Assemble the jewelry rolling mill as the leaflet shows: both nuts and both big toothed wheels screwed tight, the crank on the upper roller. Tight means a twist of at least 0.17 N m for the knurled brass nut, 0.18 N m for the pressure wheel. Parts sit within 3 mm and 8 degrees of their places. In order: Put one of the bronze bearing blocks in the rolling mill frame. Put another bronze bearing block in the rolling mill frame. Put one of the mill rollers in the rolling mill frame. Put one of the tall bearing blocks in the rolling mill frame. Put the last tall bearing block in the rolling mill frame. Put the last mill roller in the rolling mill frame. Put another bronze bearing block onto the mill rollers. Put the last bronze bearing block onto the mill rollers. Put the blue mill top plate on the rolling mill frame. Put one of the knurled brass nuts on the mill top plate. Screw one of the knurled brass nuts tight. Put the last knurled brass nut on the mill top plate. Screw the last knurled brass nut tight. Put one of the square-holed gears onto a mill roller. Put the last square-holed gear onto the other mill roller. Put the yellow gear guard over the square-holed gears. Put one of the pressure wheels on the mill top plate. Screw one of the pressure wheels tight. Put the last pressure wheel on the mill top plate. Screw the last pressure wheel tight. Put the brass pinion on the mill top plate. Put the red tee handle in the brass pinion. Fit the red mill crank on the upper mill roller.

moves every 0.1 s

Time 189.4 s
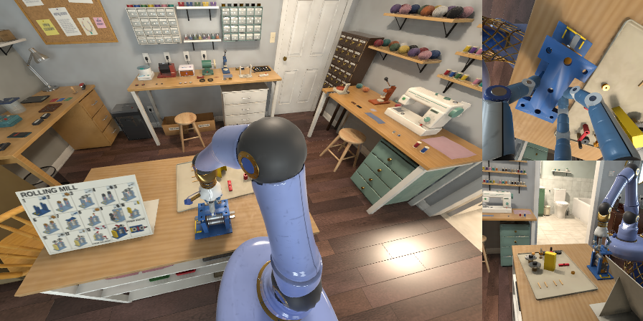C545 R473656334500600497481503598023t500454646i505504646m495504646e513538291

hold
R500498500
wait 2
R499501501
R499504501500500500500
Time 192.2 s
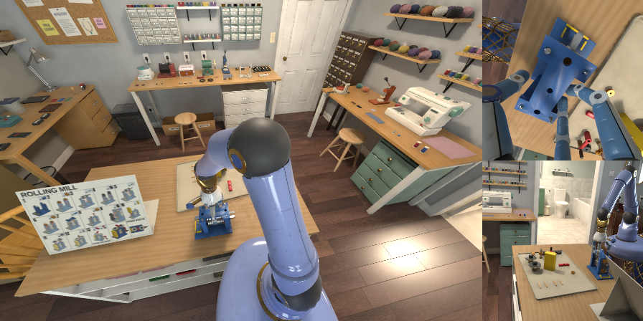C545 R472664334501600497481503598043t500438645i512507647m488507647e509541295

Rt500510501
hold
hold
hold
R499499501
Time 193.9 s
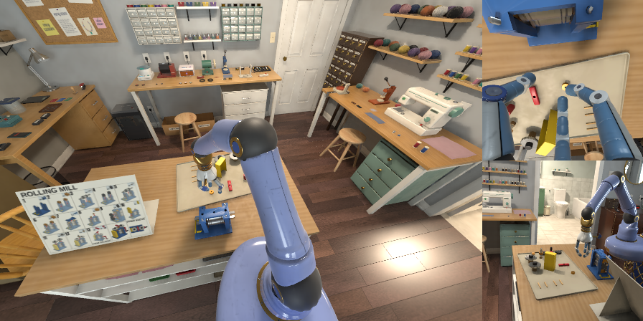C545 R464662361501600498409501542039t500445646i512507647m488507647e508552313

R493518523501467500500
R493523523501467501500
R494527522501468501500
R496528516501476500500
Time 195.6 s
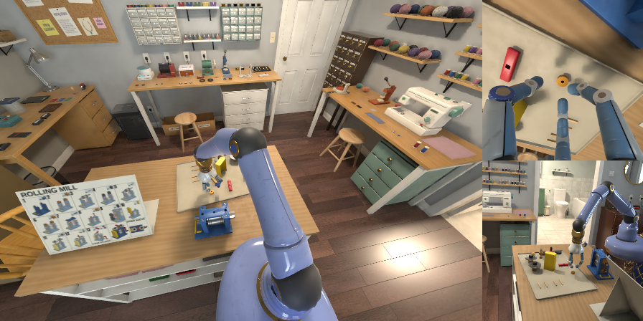C545 R461679373501600500402501479036t500459647i516509646m484509646e506567327

Rt500508500i504502500m496502500
Rt500508500i504502501m495502501
Rt500508500i505502501m495502501
Rt500508499i504502500m496502500
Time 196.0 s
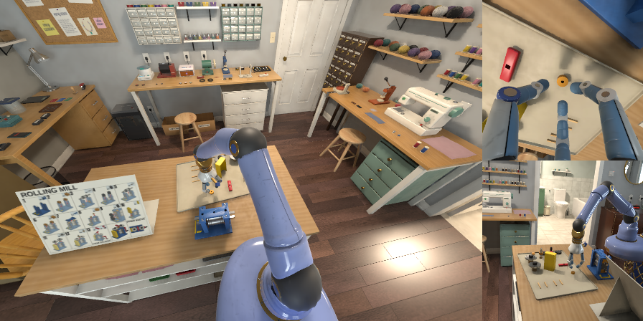C545 R461679373501600500402501479036t500468647i520511647m480511646e506567327

Ri503502500m497502500
hold
R500501500t500501500
R500507500
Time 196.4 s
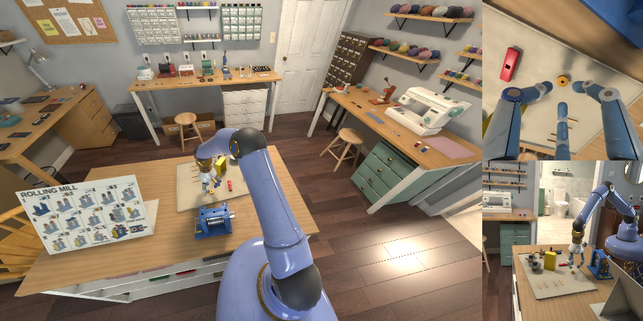C545 R460679373501600500402501479037t500474646i523513647m477513646e506567327

R501513499
R501517499
R500518500
R500518500
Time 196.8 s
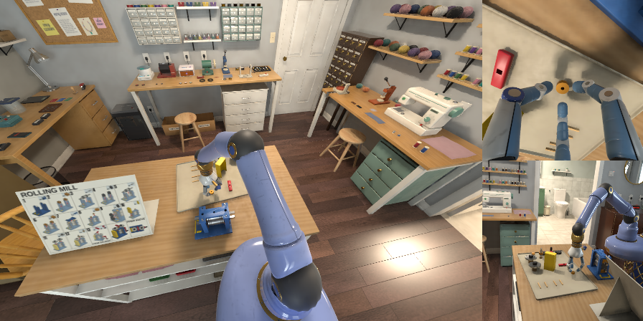C545 R461685373501600500402501479037t500474647i523513647m477513646e505571330

R500516500500500500500
R500510500
hold
hold
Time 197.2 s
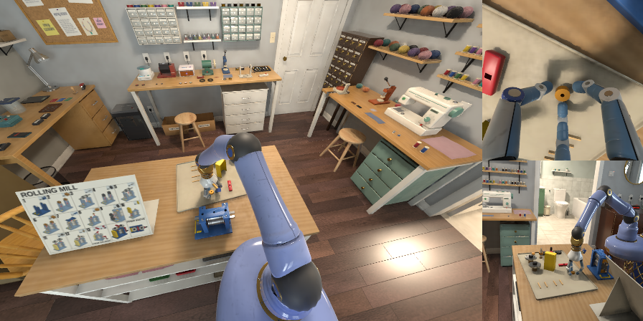C545 R461691373501600500402501479037t500474647i523513646m477513646e504574331

Rt500503500i498499500m502499500
Rt500505500i496498500m504498500
Rt500505500
Rt500505500i496498500m504498500
Rt500505500i496497500m504498500
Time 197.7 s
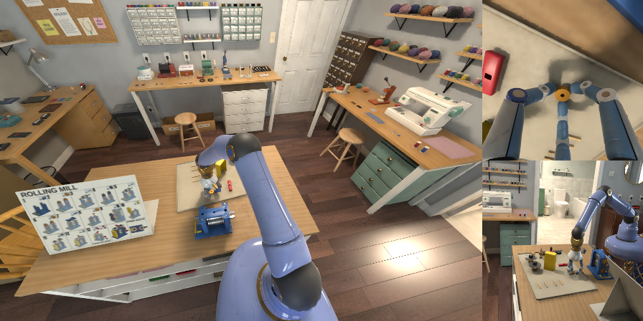C545 R461691373501600500402501479028t500479647i519511646m480511646e504574331

Rt500505500i496497500m504498500
Rt500505500i496497500m504498500
Rt500501500i496498500m504497500
Rt500503498i496498498m503498498
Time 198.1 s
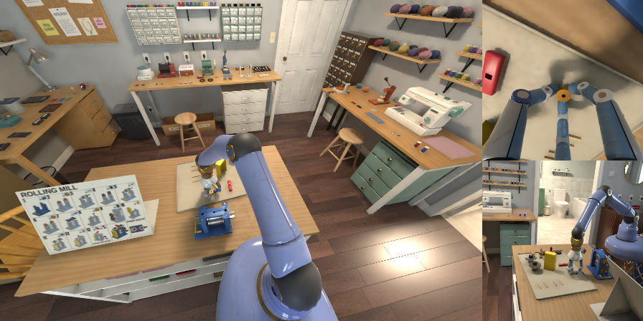C545 R461690373501600500402501479021t500483647i516509647m483510647e504574331

Rt500507496i491495495m508495495
Rt500511494i487493492m513493492
Rt500511495i487492493
hold
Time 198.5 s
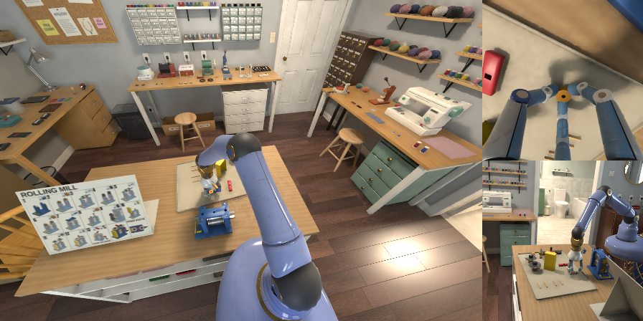C545 R461691373501600500402501479018t500484646i515509646m484509646e504574331

hold
R500487500
R500475500
R500471499
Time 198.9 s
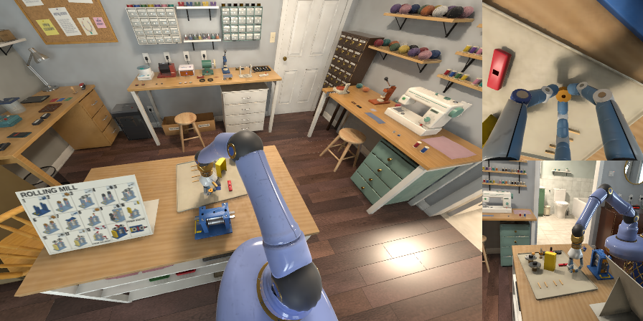C545 R461687373501600500402501479018t500484646i515508646m484509646e505571329

R500474500
R500484500
R500494500
hold
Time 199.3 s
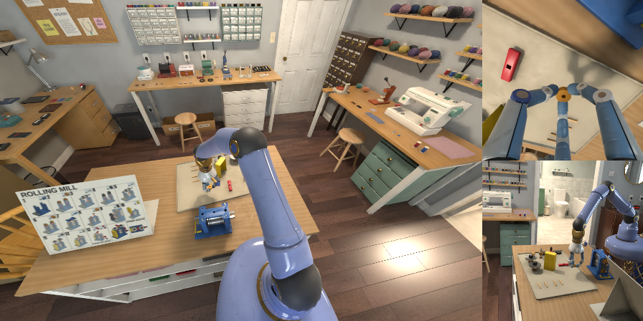C545 R461678373501600500402501479018t500484646i515508646m484509646e506567327

hold
R503489495500494500500
R506479490500486500500
R510476485500476500500i487494493m512492494
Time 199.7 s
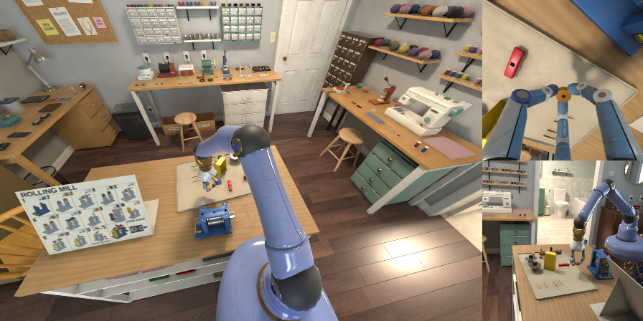C546 R461675371501600500404501473018t500484646i515508646m484509646e509563325

R512478483500469500500
R512480483499466500500
R512483483499464499500
R511485484499464499500
